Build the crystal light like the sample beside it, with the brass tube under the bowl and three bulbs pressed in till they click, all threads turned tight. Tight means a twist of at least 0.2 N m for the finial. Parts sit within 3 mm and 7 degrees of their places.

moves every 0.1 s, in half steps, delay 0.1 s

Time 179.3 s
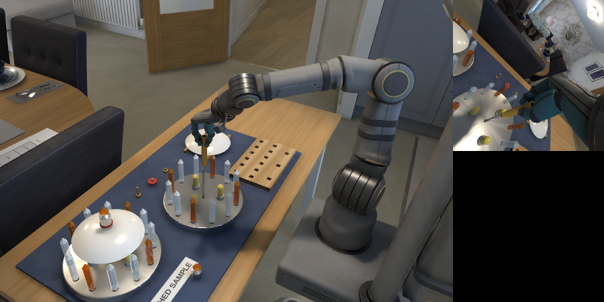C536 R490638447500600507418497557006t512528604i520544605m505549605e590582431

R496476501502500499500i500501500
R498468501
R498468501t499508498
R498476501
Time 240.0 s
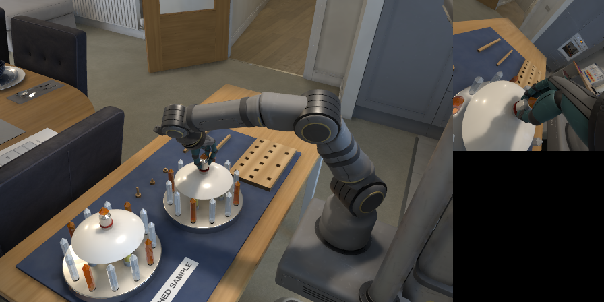C536 R490657449499600501579500562017t512523604i520552605m505554605e544595407

R499498498499574498500
hold
hold
hold
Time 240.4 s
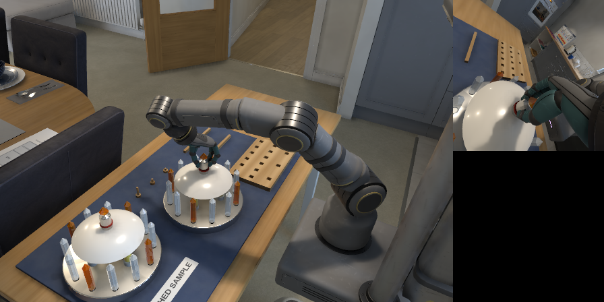C536 R490657449500600501594499534017t512523604i520552605m505554605e539600409

hold
R501500502500500500500t504517495
hold
hold
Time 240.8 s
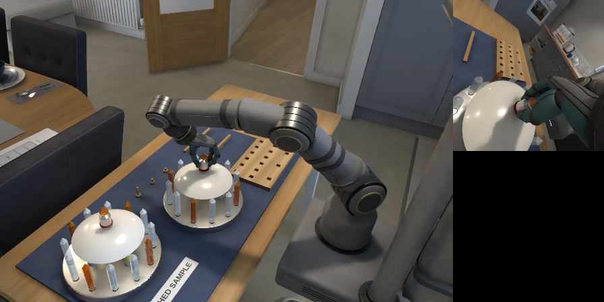C536 R490657449500600501595499533017t512523604i520552605m505554604e538601409

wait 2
R499498498498492501500t502509498i499496499m500497499
R499496496498478501500t500501500i500500501m500499500
R499496496498440501500t500499500i500501500m500501500
R499496496498402501500t500499500i500501500m500502500
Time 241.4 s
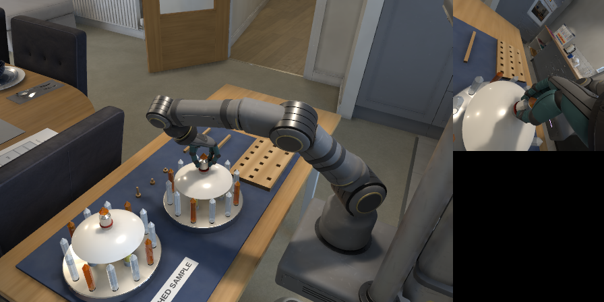C536 R490657449500600500593500537019t513522605i520553606m505554605e540599409

R499494496500370500500t500498500i500502499m500502500
R499494498500356500500t499498500i500502500m500503500
R499494498500348500500t499496499i500507499m500505500
R499496498500348500500t500497500i500507500
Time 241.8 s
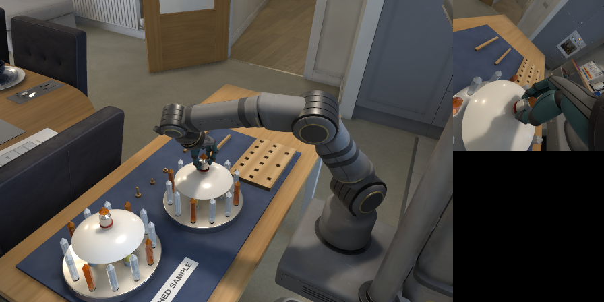C536 R490657449500600500551500586024t513520605i520556606m505558605e555588407

R501498497500348500500i500504500
R501500497500348500500
R500500496500348500500m500500501
R501500497500350500500t500501500
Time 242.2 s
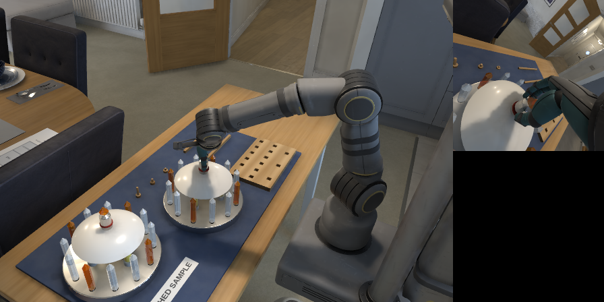C536 R490657449500600499483501598031t513517604i520561605m505561605e570582412

R502500499501362502500
R501498502501374504500e558500544
R500498504501384504500
R498496505501388504500
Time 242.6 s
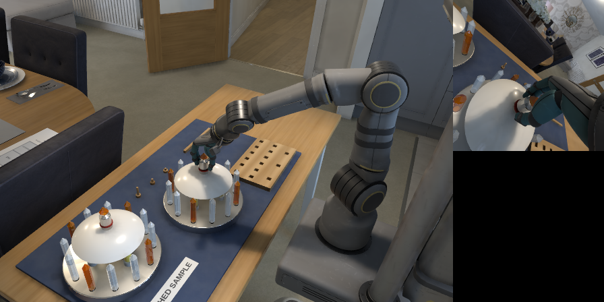C536 R491657448501600499420502559031t513518604i520561605m505561606e584580420

R498496505501390504500e519518589
R498494505501382502500
R500500504500370500500
R500508504500358500500
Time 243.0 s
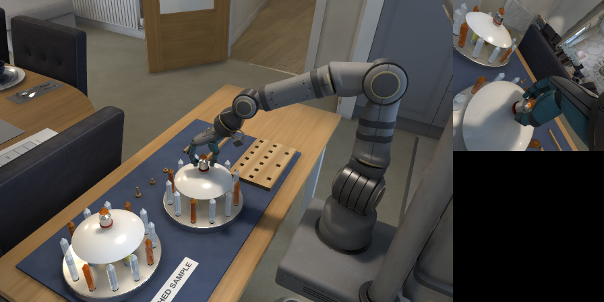C536 R490655448500600500400500496030t513518604i520561605m505561606e589584438

R499514503499352498500
R499514503500350500500
R499510503500350500500
R501508502500350500500
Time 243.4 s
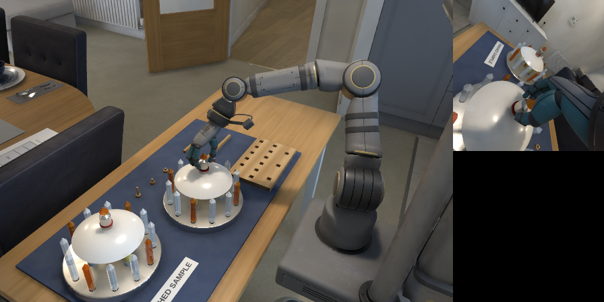C536 R490656449500600500425500434030t513518604i520561605m505561606e584596458

R501506502499348498500
R501504502499348498500
R501502502499348498500
R500500500499374498500
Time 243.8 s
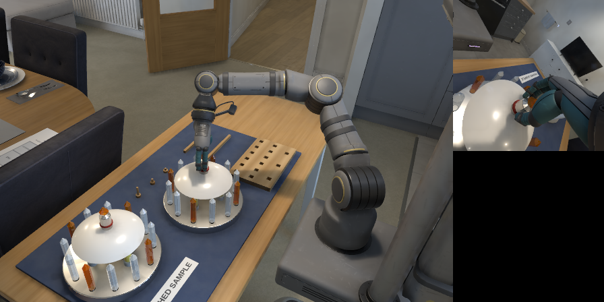C536 R490657449500600500496500400030t513518604i520561605m505561606e566612467

R500498500499416498500
hold
hold
hold
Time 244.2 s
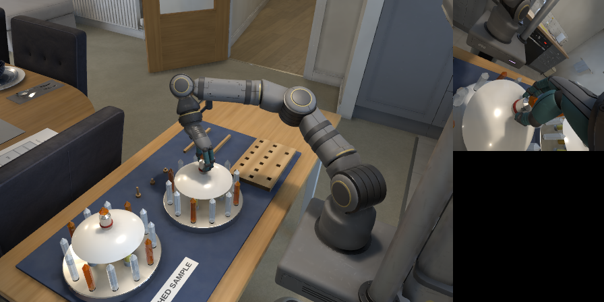C536 R490657449500600499549499413030t513518604i520561605m505561606e552618464

hold
hold
R502498499501506502500t500505500i500494500m500494500
R502498499501510502500
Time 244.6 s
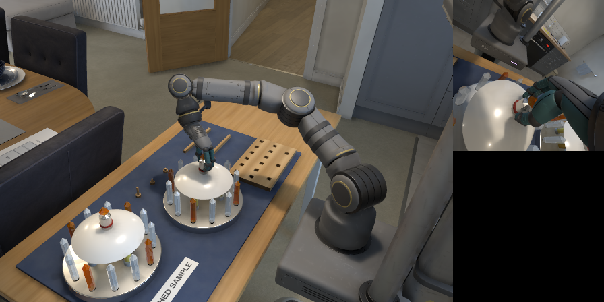C536 R490657449500600500550499414028t513519604i520560606m505560606e551618463

R502498499500512500500t500505500i500494500m500494500
R501498502500520500500t500499500i500494500m500494500
R500498500500554500500t500499500i500494500m500496500
R501498502500594500500t500504499i500498499m500497498e584462523
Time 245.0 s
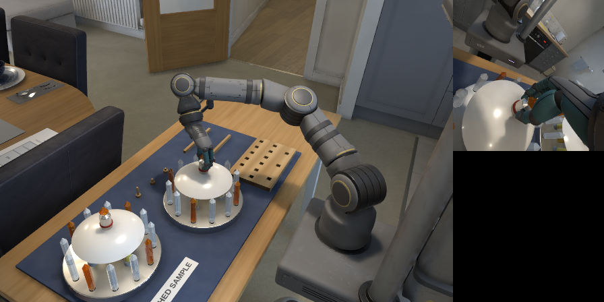C536 R490657449500600500544500410021t512520605i520554606m505554606e553618464

R501498502500626500500t501511498i499496498m500495497
R501498502500644500500t502517495i498493497m499492496
R502498499498650501500t502518495i498491497m499490496
R502498499498652501500
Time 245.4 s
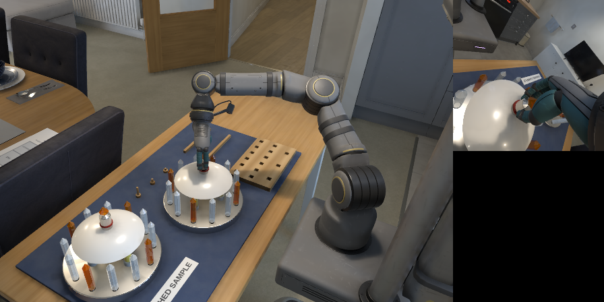C536 R490657449500600501482501402018t512523604i520553605m505554606e567611467

R502498499498652501500t502516495
R502496499498652501500
R502496499499652503500
R500496500499650503500
